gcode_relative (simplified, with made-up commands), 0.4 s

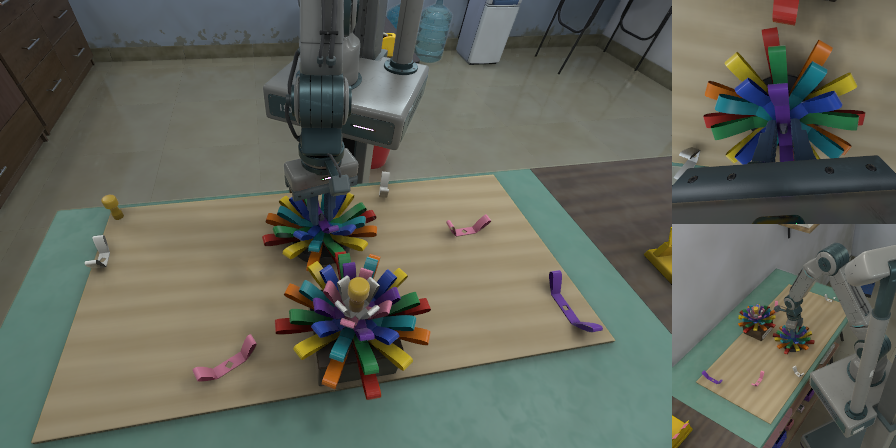R 454 147 82, 0 1 -100, 71 -71 -1, 17. Base. Camera 866 318 545, -64 -22 -74, -36 93 4

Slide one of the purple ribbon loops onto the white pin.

G91 G1 X0.0 Y0.4 Z-6.4 A-0.4 B-0.2 C0.0 S32.1
